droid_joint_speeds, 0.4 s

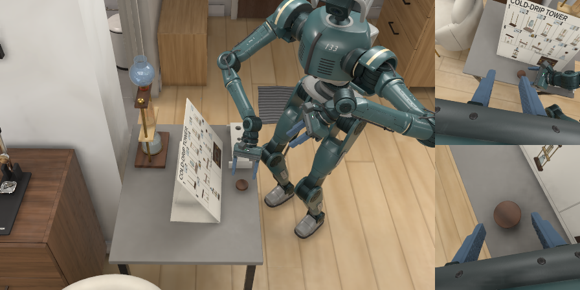R joints 59 16 -96 85 -148 47 50, 492 56 55, 45 37 -81, 64 -77 0, 74. L joints 98 73 -77 118 -86 67 12, 477 249 424, 53 -37 -77, -57 -82 0, 39. Torso joints 419. Base. Camera 1264 866 1450, -41 -53 -74, -80 60 2

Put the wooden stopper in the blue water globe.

[-0.08, -0.20, -0.01, -0.42, 0.04, -0.20, -0.11, 0.33, 0.00, 0.00, 0.00, 0.00, 0.00, 0.00, 0.00, 0.65, 0.000, 0.000, 0.000, 0.000]
